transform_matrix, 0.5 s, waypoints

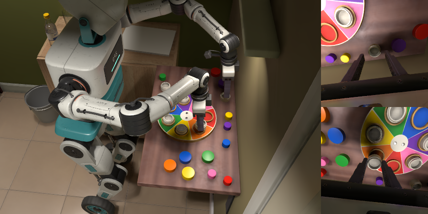R 514 -69 70, 13 1 -99, -11 99 0, 44. L 599 148 65, 11 2 -99, -12 99 0, 64. Base. Camera 527 -854 1094, -14 62 -77, 97 22 0
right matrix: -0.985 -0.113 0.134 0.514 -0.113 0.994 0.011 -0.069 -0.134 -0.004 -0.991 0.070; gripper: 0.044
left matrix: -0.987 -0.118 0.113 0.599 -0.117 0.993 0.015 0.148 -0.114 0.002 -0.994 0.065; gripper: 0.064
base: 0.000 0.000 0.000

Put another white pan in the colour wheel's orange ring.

right matrix: -0.985 -0.114 0.130 0.509 -0.113 0.994 0.014 -0.065 -0.130 0.000 -0.991 0.066; gripper: 0.037
left matrix: -0.986 -0.119 0.120 0.602 -0.118 0.993 0.017 0.150 -0.121 0.003 -0.993 0.060
